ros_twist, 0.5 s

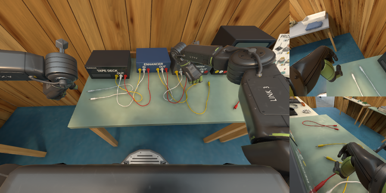R 560 -310 869, 23 -33 -91, -84 -55 -1, 7, tips 17 31 106, 18 63 108, 7 43 74, -10 40 66, -21 39 60. L 385 339 979, 39 7 -92, 19 -98 0, 7, tips 17 -31 106, 18 -63 108, 6 -44 74, -10 -40 66, -22 -39 60. Base. Head 0 54. Camera 96 1 1325, 59 0 -81, 0 -100 0

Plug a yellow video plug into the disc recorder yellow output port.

right_twist: {linear: {x: -0.002, y: -0.002, z: -0.021}, angular: {x: 0.00, y: 0.02, z: -0.04}}
right_gripper: {position: 0.007}
right_thumb: {thumb_x: 0.000, thumb_y: 0.000, thumb_z: 0.000}
right_index: {index_x: 0.000, index_y: 0.000, index_z: 0.000}
right_middle: {middle_x: 0.000, middle_y: 0.000, middle_z: 0.000}
right_ring: {ring_x: 0.000, ring_y: 0.000, ring_z: 0.000}
right_little: {little_x: 0.000, little_y: 0.000, little_z: 0.000}
left_twist: {linear: {x: 0.000, y: 0.000, z: 0.000}, angular: {x: 0.00, y: 0.00, z: 0.00}}
left_gripper: {position: 0.007}
left_thumb: {thumb_x: 0.000, thumb_y: 0.000, thumb_z: 0.000}
left_index: {index_x: 0.000, index_y: 0.000, index_z: 0.000}
left_middle: {middle_x: 0.000, middle_y: 0.000, middle_z: 0.000}
left_ring: {ring_x: 0.000, ring_y: 0.000, ring_z: 0.000}
left_little: {little_x: 0.000, little_y: 0.000, little_z: 0.000}
cmd_vel: {linear: {x: 0.000, y: 0.000}, angular: {z: 0.000}}
head: {pan: 0.00, tilt: 0.00}
